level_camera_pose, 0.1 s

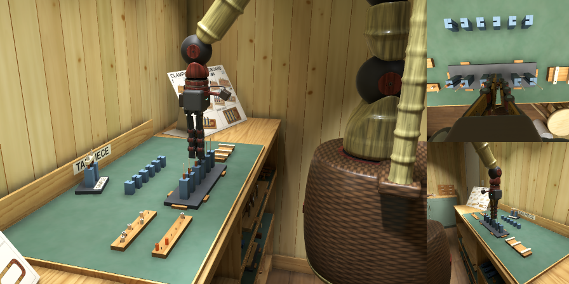R -45 336 1012, 0 100 0, 27 0 96, 6. Camera 444, 0 29 96, 100 0 0
R489584503500600500527500596006

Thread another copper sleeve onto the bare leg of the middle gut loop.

R489585503500600500527500596000
